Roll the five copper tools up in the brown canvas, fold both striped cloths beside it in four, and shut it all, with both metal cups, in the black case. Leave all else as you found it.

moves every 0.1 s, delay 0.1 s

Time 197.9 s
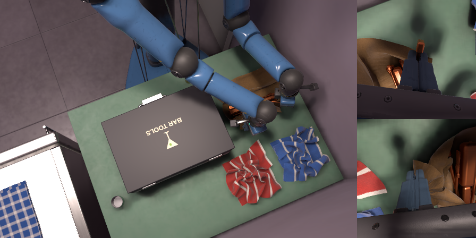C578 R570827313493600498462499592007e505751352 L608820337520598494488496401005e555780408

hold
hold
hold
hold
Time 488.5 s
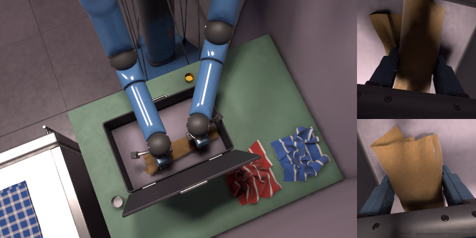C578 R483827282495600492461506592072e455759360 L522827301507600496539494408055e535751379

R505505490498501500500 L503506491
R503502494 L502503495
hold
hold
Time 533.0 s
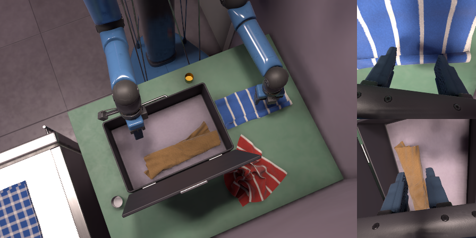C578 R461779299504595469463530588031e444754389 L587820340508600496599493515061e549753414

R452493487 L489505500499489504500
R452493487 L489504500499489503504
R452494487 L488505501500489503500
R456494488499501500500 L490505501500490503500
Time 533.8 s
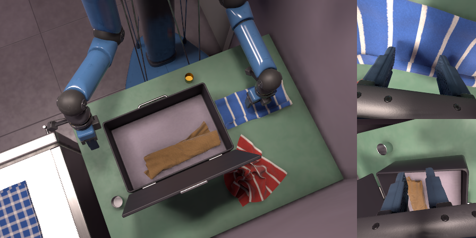C578 R430775290504595468464531588031e444754380 L579823340502600496592500539065e549754415

hold
R500500500 L502507497500500500503
L503514494500500500504
L503517493
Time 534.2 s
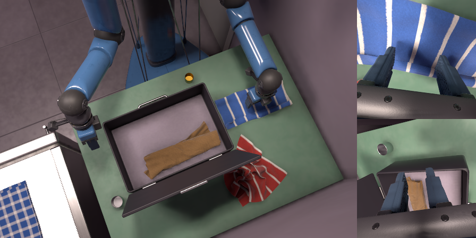C578 R430775290503595468464531588031e444754380 L580826339502600497592500539065e549753413

L503516492
L504509491
L505502489
L504500489
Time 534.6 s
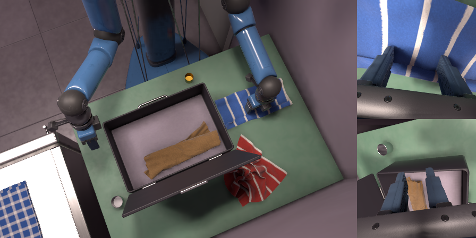C578 R430775290503595468464531588031e444754380 L582831335502600497592500539069e552752408

L504499489
L505499489
L505499489
L505499489
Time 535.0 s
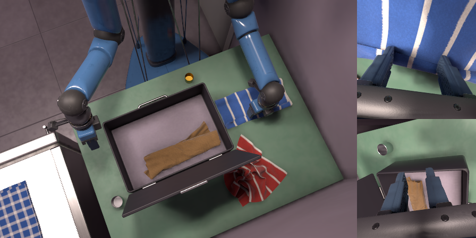C578 R430775290503595468464531588031e444754380 L584831330502600497592500539069e554751403

L505500489
L505500489
L505499489
L504499489
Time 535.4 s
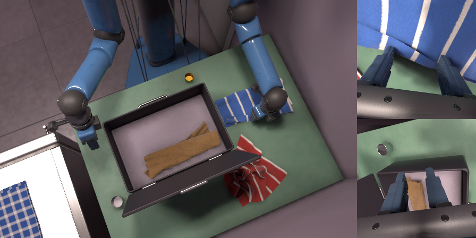C578 R430775290503595468464531588031e444754380 L586831325502600497592500539069e556749397

L504499489
L504496491
L503492494
L502491495
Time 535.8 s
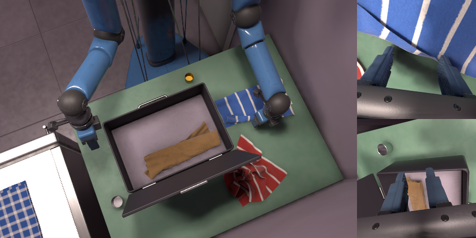C578 R430775290503595468464531588031e444754380 L588830321502600497592500539069e558748393

L502491495
L501494497
hold
hold
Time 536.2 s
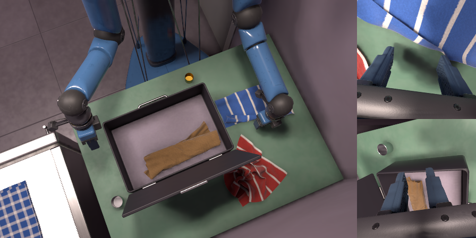C578 R430775290503595468464531588031e444754380 L588827319502600496592500539069e558747392

L494495502
L488490504
L485489505
L484490505
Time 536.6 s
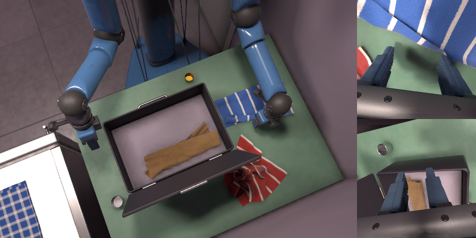C578 R430775290503595468464531588031e444754380 L585824320502600496592500539069e555749396

L478495510
L472502517
L469504519
L469504519
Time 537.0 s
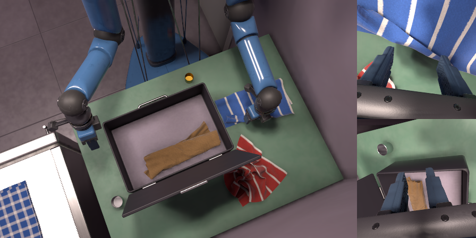C578 R430775290503595468464531588031e444754380 L574823325502600496592500539069e550752405

L469504520
L471505519
L481509513
L491514507
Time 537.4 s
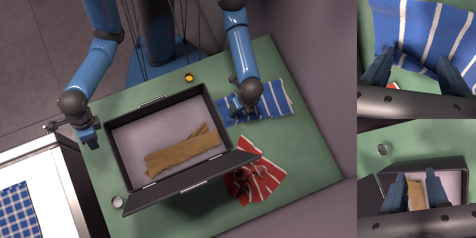C578 R430775290503595468464531588031e444754380 L561825334502600496592500539069e547753414

L496516504
L497515503
L500509498
L504502492
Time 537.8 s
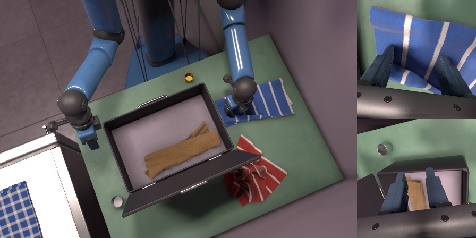C578 R430775290503595468464531588031e444754380 L559832335502600497592500539069e547753413

L505500489
L505500489
L505499489
L505499489
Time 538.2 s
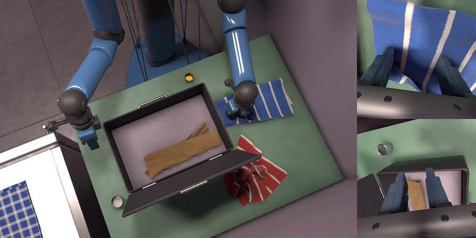C578 R430775290503595468464531588031e444754380 L562832330502600497592500539069e548753408

L504500489
L504500489
L505499489
L505499488
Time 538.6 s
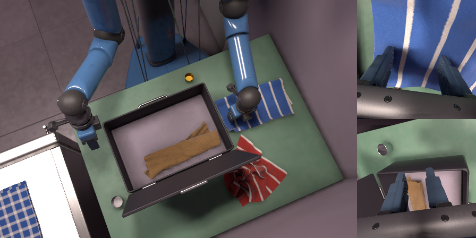C578 R430775290503595468464531588031e444754380 L564832325502600497592500539069e549751403

L505500489
L505500489
L504500491
L503500493
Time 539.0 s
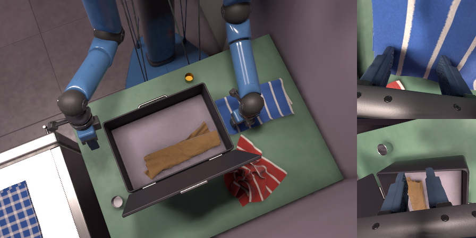C578 R430775290503595468464531588031e444754380 L566832320502600497592500539069e550750397

L503500493
L503500493
L502500494
L502500493
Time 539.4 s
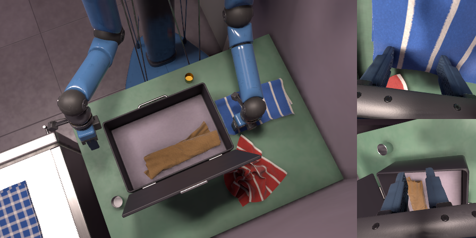C578 R430775290503595468464531588031e444754380 L567832317502600497592500539069e551749394

L503500493
L503499494
L502493495
L501488498
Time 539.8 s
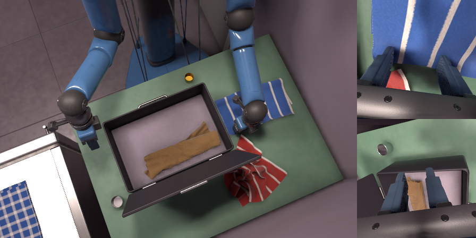C578 R430775290503595468464531588031e444754380 L568832314502600497592500539069e552748391

L500486500
L500486500
L500491499
L500497500
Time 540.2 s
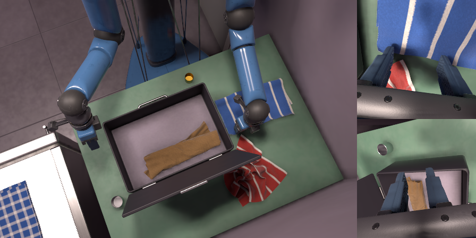C578 R430775290503595468464531588031e444754380 L568826314502600496592500539069e552748392

hold
hold
L510501511500500500503
L519501522
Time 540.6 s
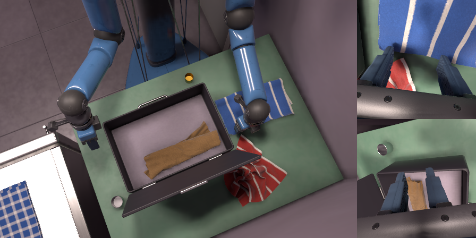C578 R430775290503595468464531588031e444754380 L569826314502600496592500538069e552749394

L521501527
L521501527500500500504
L521502526
L519502524
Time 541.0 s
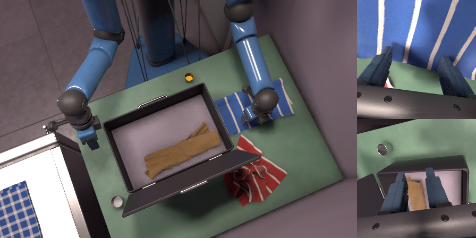C578 R430775290503595468464531588031e444754380 L578826326501600496592500539073e552751403

L512505516
L503508507
L499509502
L499509502
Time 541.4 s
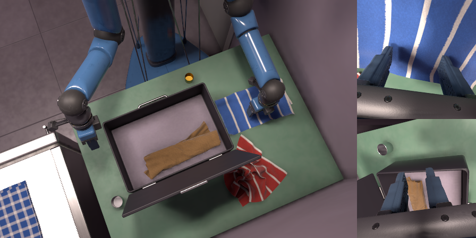C578 R430775290503595468464531588031e444754380 L582829332501600496592500539073e552752406

L500507501
L500505501
L500504500
L500503500
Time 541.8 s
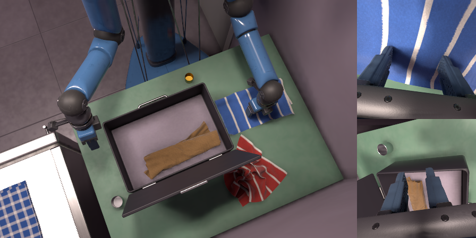C578 R430775290503595468464531588031e444754380 L582832333501600497592500539073e552752406

L499501502
L498500506
L498500507
L498500507
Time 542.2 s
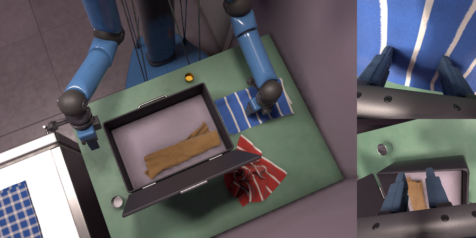C578 R430775290503595468464531588031e444754380 L582833334502600497592500539073e552752408

L497500507
L497500507
L498501507
L498501507
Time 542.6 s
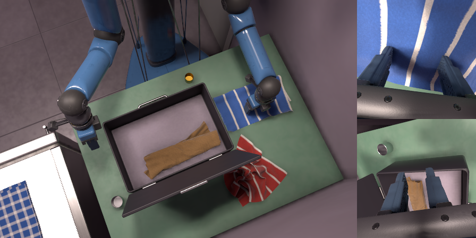C578 R430775290503595468464531588031e444754380 L581833337502600497592500539073e550753411

L497500507
L497500507
L498500506
L498500506
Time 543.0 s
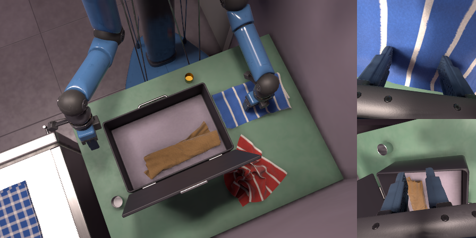C578 R430775290503595468464531588031e444754380 L580833340502600496592500539073e549753414

L499500504
hold
hold
R518502505 L502494500
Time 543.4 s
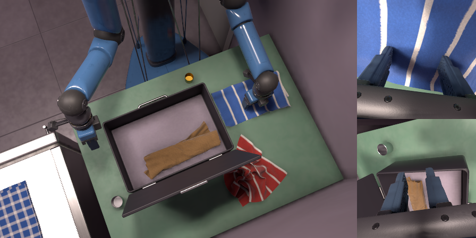C578 R430775290503595468464531588031e444754380 L579833341502600497592500539073e549754415

R536503510501500501500 L504487499
R543503512 L506484500
R543503512501500500500 L506484500500501500497
R542504512501500500500 L507489499501507499500
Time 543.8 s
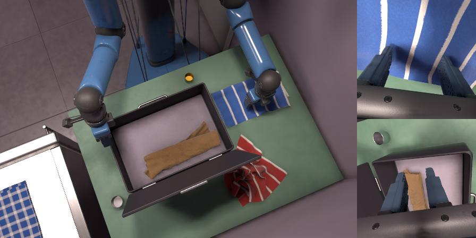C578 R445776294502595469463530588031e445754386 L581827341502600496592500538073e549754415

R541504511501500500500 L508493499501514499500
R541504511 L509495499501517499500
R541504511501499500500 L510495499502517499495
R542504512502499500500 L510495499502516499500
